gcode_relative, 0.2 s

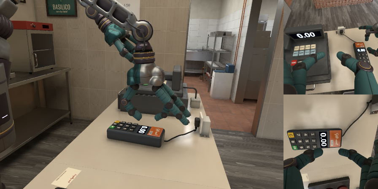R 862 61 119, 10 0 -99, 99 -11 10, 54, tips 0 -43 215, 37 158 212, 0 40 216, -37 157 213. L 743 374 324, 71 -4 -70, -11 -99 -5, 45, tips 0 38 232, 37 -164 207, 0 -35 234, -37 -164 206. Camera 966 -691 448, -17 94 -29, 98 19 3

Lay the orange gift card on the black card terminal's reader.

T1 G91 G1 X-20.7 Y-14.8 Z21.7 A0.3 B-4.2 C0.0 S53.9
T1 M100 (index) 0.0 1.2 -1.1
T1 M100 (ring) 0.0 3.8 -4.1
T2 G91 G1 X0.8 Y-0.4 Z-0.3
